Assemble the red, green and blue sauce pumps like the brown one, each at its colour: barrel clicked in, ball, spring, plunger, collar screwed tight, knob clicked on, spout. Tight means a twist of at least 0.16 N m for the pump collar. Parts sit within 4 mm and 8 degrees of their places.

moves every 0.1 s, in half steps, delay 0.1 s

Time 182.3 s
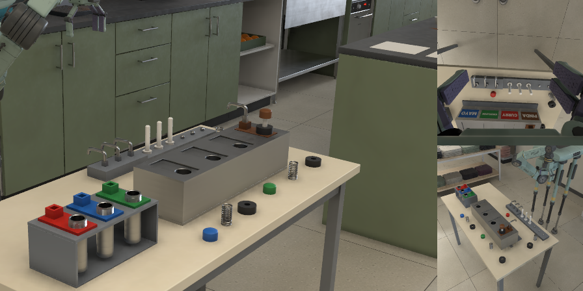C519 R399601795500600500550500586120e373584720

hold
R500494500
R500480500e500482500
R500464500e500464500
R500456500e500456500
R500462500e500460498
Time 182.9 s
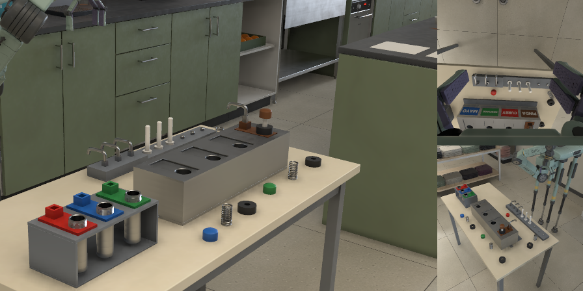C519 R399595795500600500550500586120e373580720

R500474500e500468498
hold
hold
hold
hold
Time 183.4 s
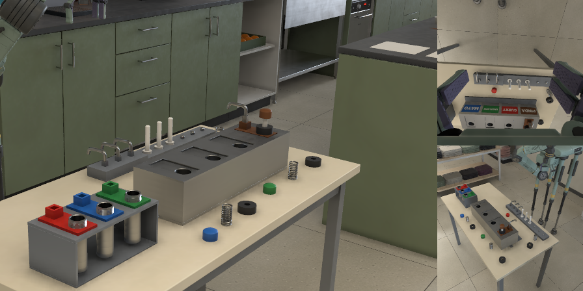C519 R399591795500600500550500586120e373574720

R500498500
B501500500
B508497499
B520493497
B533490496
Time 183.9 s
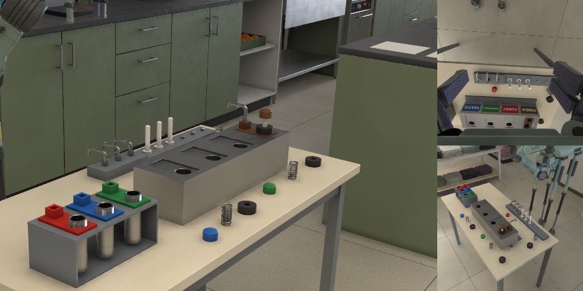C519 R400591793500600500551500586120e374574719

B544486494
B552483493
B558481492
B561481492
B559481492
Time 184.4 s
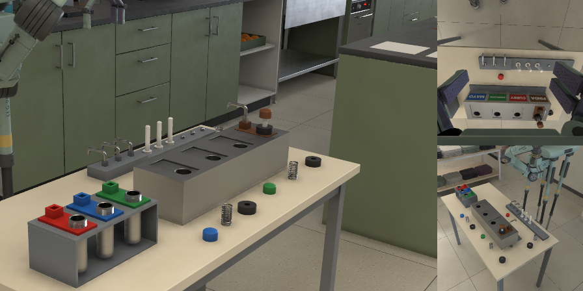C519 R418591769500600500553500585120e389574698

B555482493
B551484493
B542487494
B533489496
B521493498
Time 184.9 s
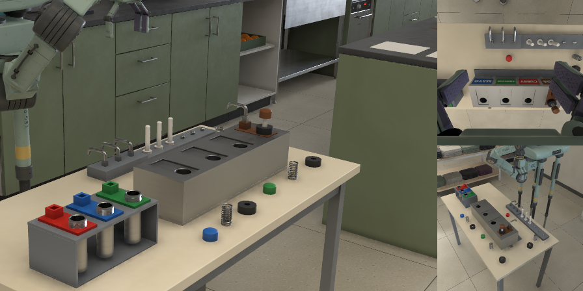C519 R437591744500600500555500584120e406574672

B509497499
hold
hold
hold
hold
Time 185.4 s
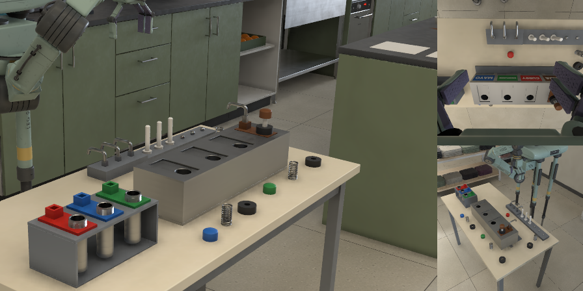C519 R439591741500600500555500583120e409574667

R500500500
hold
hold
R499504478500512500460
R497510450500526500460
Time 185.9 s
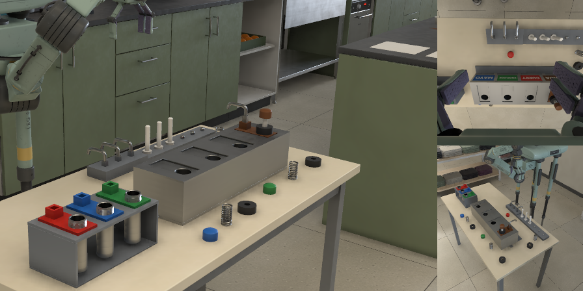C519 R439591740500600500556500583120e409574667

R496516424500540500460
R495520404500550500460e427518442
R494520396500554500460e415518443
R494520394500556500460e413518451
R496520394500556500462e416518459
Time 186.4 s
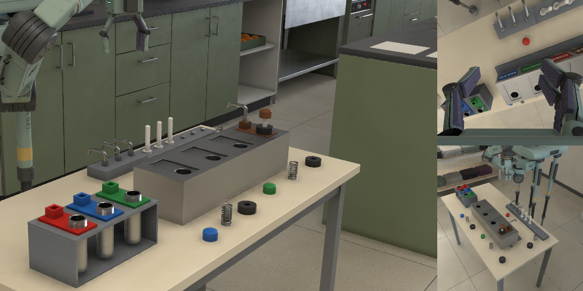C519 R438596717501600501585499553087e394578654

R496522394498556502500e418518467
R494522394498556502500e422518474
R494520396498556500500
R494520394498558500500
R494522394500556500500
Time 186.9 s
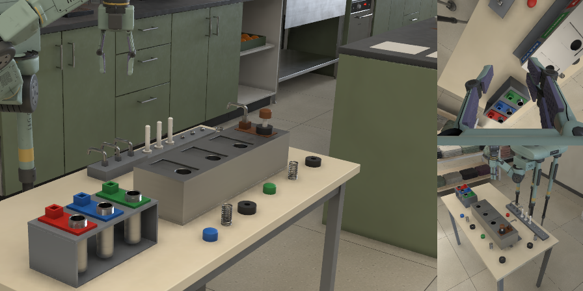C519 R437601688500600500600500502054e372583645

R496522398498554500500
R496520394498556500500
R494520398498554500500
R494522396498556500500
R496520396498556500500e468500504
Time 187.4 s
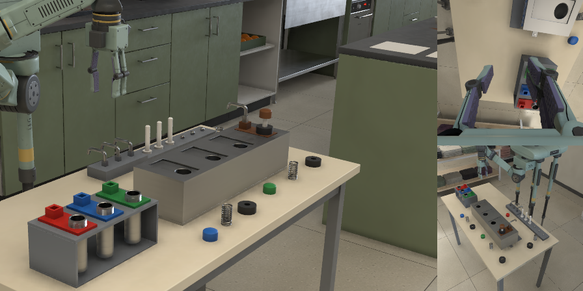C519 R435607660500600501588501452054e358588643

R496520396498554500500e474498503
R496520394498556500500
R496522394498556498500
R496522396498554498500
R498522396498550500500
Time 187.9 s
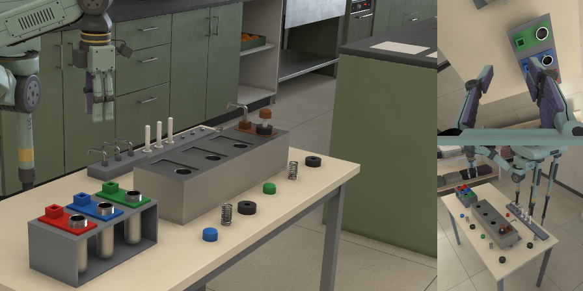C519 R434613631500600501552501414054e352589643

R498522396498546500500
R498526396498544500500
R496530400498546500500
R498536402498550500500
R499544408498558498500
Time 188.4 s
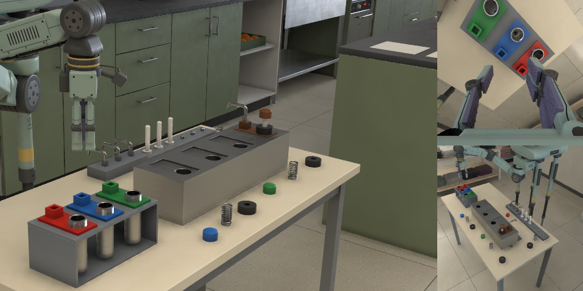C519 R432620604499600501509501400054e356591641

R499552416498566500500
R500558438496568500500
R504560460496566500500
R505556480498548498500
R504544494498526498500
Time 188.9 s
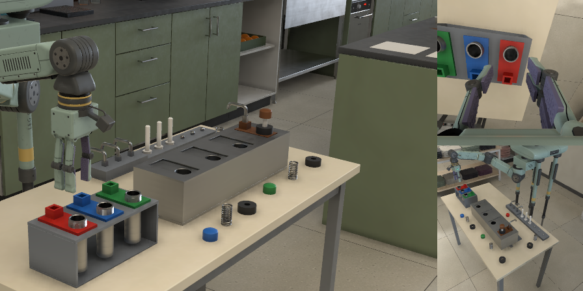C519 R431635586500600501452500412054e362597639

R502526500498512500500
R500508500500504500500
hold
hold
R502516502
